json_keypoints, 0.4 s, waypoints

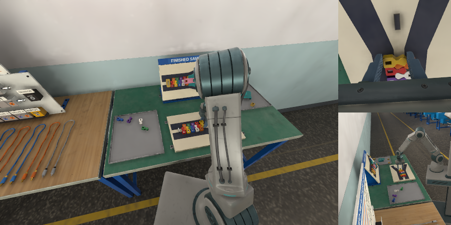R 497 49 51, 0 0 -100, -92 -40 0, 43. Base. Head 12 49. Camera 0 166 668, 65 14 -75, 21 -98 0
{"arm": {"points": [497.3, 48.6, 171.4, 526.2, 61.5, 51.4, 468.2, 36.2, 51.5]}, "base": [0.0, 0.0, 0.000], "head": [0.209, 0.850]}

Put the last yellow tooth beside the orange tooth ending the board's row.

{"arm": {"points": [497.3, 49.9, 159.6, 521.6, 60.9, 39.6, 472.8, 39.6, 39.6]}}
